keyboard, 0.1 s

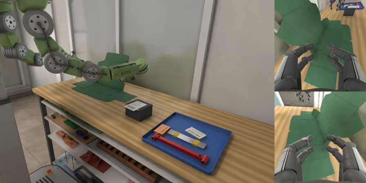R -94 357 1209, -50 49 71, 76 -14 63, 35, tips 19 -25 147, 18 26 147, -18 25 147, -18 -25 146. L -456 357 1462, 84 49 -23, -34 15 -93, 35, tips 18 25 146, 18 -26 146, -18 -26 147, -18 25 146. Base. Camera 508, 1 36 93, 100 -3 0

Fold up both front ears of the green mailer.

R> a2 f2 s3 i1 q3 l3 x1 L> a2 f2 s2 i3 e3 x1
